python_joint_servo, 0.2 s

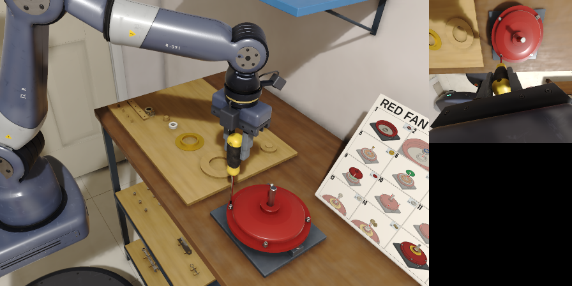R joints 36 29 71 1 80 -50, 449 -276 222, 0 1 -100, 25 -97 -1, 31. Torso joints 498. Base. Camera 52 -738 715, 46 63 -62, 82 -57 3
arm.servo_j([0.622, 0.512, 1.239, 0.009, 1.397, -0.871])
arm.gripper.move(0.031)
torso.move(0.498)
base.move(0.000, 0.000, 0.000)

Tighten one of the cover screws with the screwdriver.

arm.servo_j([0.618, 0.504, 1.249, 0.003, 1.389, -1.385])
arm.gripper.move(0.022)
